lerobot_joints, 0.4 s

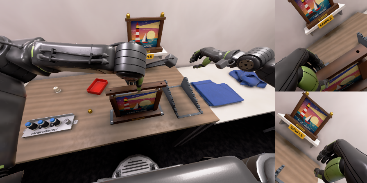R joints 85 92 -75 113 77 -34 19, 508 -398 276, 49 10 -87, 85 17 50, 20, tips 15 29 125, 21 65 126, 4 65 126, -12 65 122, -28 66 109. L joints 108 11 -84 116 69 -96 105, 395 -63 262, 6 -10 -99, -100 1 -6, 27, tips 15 -23 124, 20 -65 126, 4 -65 125, -13 -64 122, -27 -62 109. Torso joints 435. Base. Camera 100 -15 553, 66 -10 -74, -15 -99 0
{"right_j1.pos": 84.7, "right_j2.pos": 91.9, "right_j3.pos": -74.8, "right_j4.pos": 113.3, "right_j5.pos": 76.9, "right_j6.pos": -33.5, "right_j7.pos": 18.7, "right_grip.pos": 21, "right_thumb_x.pos": 14.8, "right_thumb_y.pos": 29.5, "right_thumb_z.pos": 124.5, "right_index_x.pos": 21.4, "right_index_y.pos": 64.7, "right_index_z.pos": 126.0, "right_middle_x.pos": 4.3, "right_middle_y.pos": 64.6, "right_middle_z.pos": 125.6, "right_ring_x.pos": -12.3, "right_ring_y.pos": 64.9, "right_ring_z.pos": 121.6, "right_little_x.pos": -27.8, "right_little_y.pos": 66.2, "right_little_z.pos": 108.7, "left_j1.pos": 107.7, "left_j2.pos": 11.3, "left_j3.pos": -84.5, "left_j4.pos": 116.4, "left_j5.pos": 68.8, "left_j6.pos": -95.6, "left_j7.pos": 105.1, "left_grip.pos": 28, "left_thumb_x.pos": 15.4, "left_thumb_y.pos": -23.1, "left_thumb_z.pos": 124.3, "left_index_x.pos": 20.4, "left_index_y.pos": -65.0, "left_index_z.pos": 125.8, "left_middle_x.pos": 3.9, "left_middle_y.pos": -65.0, "left_middle_z.pos": 125.3, "left_ring_x.pos": -12.9, "left_ring_y.pos": -63.7, "left_ring_z.pos": 121.5, "left_little_x.pos": -27.1, "left_little_y.pos": -61.6, "left_little_z.pos": 109.0, "t1.pos": 435.2, "forward.pos": 0.0, "left.pos": 0.0, "turn_left.pos": 0.0}

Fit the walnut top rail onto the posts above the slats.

{"right_j1.pos": 84.6, "right_j2.pos": 92.0, "right_j3.pos": -74.9, "right_j4.pos": 113.3, "right_j5.pos": 76.9, "right_j6.pos": -33.4, "right_j7.pos": 18.7, "right_grip.pos": 21, "right_thumb_x.pos": 15.1, "right_thumb_y.pos": 29.2, "right_thumb_z.pos": 124.5, "right_index_x.pos": 21.4, "right_index_y.pos": 64.9, "right_index_z.pos": 126.0, "right_middle_x.pos": 4.4, "right_middle_y.pos": 64.5, "right_middle_z.pos": 125.7, "right_ring_x.pos": -12.3, "right_ring_y.pos": 65.0, "right_ring_z.pos": 121.6, "right_little_x.pos": -27.8, "right_little_y.pos": 66.3, "right_little_z.pos": 108.6, "left_j1.pos": 108.2, "left_j2.pos": 11.8, "left_j3.pos": -85.0, "left_j4.pos": 116.8, "left_j5.pos": 69.1, "left_j6.pos": -95.0, "left_j7.pos": 105.4, "left_grip.pos": 13, "left_thumb_x.pos": 13.9, "left_thumb_y.pos": -43.2, "left_thumb_z.pos": 119.0, "left_index_x.pos": 20.8, "left_index_y.pos": -53.0, "left_index_z.pos": 122.6, "left_middle_x.pos": 4.0, "left_middle_y.pos": -61.5, "left_middle_z.pos": 124.1, "left_ring_x.pos": -12.4, "left_ring_y.pos": -59.2, "left_ring_z.pos": 120.0, "left_little_x.pos": -27.0, "left_little_y.pos": -61.6, "left_little_z.pos": 109.0, "t1.pos": 435.7, "forward.pos": 0.1, "left.pos": 0.0, "turn_left.pos": 0.0}
